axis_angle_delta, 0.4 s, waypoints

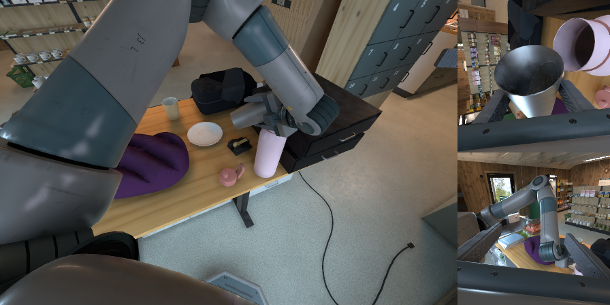R 448 -191 609, -8 99 -7, 98 6 -20, 128. L 635 129 334, 56 65 -51, -18 -51 -84, 81. Camera 130 26 706, 61 23 -76, 36 -93 0

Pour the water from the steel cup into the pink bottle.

right position: 0.0 0.0 0.0; rotation: -0.55 -0.84 0.01 0.1
left position: 0.4 -0.2 0.5; rotation: 0.57 0.67 -0.48 7.6; gripper: 7.1
